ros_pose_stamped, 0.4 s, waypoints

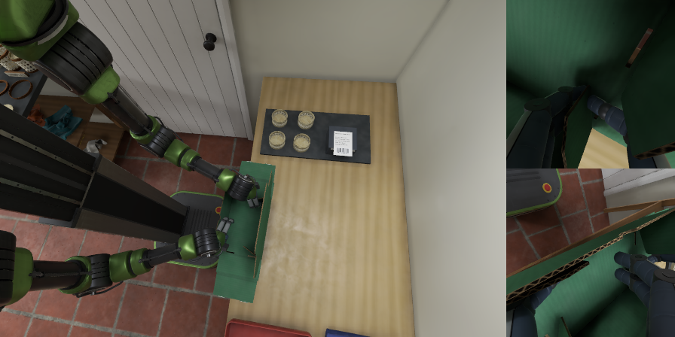R 353 -35 847, 11 56 -82, 15 81 57, 59, tips 0 -39 145, 12 38 147, -12 38 146. L 452 104 818, 24 -25 -94, -21 93 -30, 0, tips 0 3 142, 12 -11 146, -12 -9 146. Base. Camera 565 -126 1881, -13 33 -93, 99 15 -9
right_pose: {position: {x: 0.3532, y: -0.0348, z: 0.8467}, orientation: {x: 0.090, y: 0.950, z: 0.296, w: 0.031}}
right_gripper: {position: 0.0593}
right_thumb: {thumb_x: 0.0000, thumb_y: -0.0386, thumb_z: 0.1454}
right_index: {index_x: 0.0115, index_y: 0.0375, index_z: 0.1465}
right_middle: {middle_x: -0.0115, middle_y: 0.0381, middle_z: 0.1463}
left_pose: {position: {x: 0.4520, y: 0.1039, z: 0.8176}, orientation: {x: -0.123, y: 0.977, z: -0.142, w: 0.103}}
left_gripper: {position: 0.0000}
left_thumb: {thumb_x: 0.0000, thumb_y: 0.0029, thumb_z: 0.1417}
left_index: {index_x: 0.0115, index_y: -0.0107, index_z: 0.1458}
left_middle: {middle_x: -0.0115, middle_y: -0.0089, middle_z: 0.1464}
base: {forward: 0.0000, left: 0.0000, turn_left: 0.000}

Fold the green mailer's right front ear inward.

right_pose: {position: {x: 0.3676, y: -0.0468, z: 0.8505}, orientation: {x: 0.061, y: 0.951, z: 0.302, w: 0.018}}
right_gripper: {position: 0.0585}
right_thumb: {thumb_x: 0.0000, thumb_y: -0.0388, thumb_z: 0.1454}
right_index: {index_x: 0.0115, index_y: 0.0373, index_z: 0.1463}
right_middle: {middle_x: -0.0115, middle_y: 0.0383, middle_z: 0.1462}
left_pose: {position: {x: 0.4502, y: 0.1029, z: 0.8051}, orientation: {x: -0.120, y: 0.978, z: -0.138, w: 0.099}}
left_thumb: {thumb_x: 0.0000, thumb_y: -0.0169, thumb_z: 0.1306}
left_index: {index_x: 0.0115, index_y: 0.0121, index_z: 0.1355}
left_middle: {middle_x: -0.0115, middle_y: 0.0125, middle_z: 0.1358}
base: {forward: 0.0003, left: -0.0005, turn_left: -0.001}
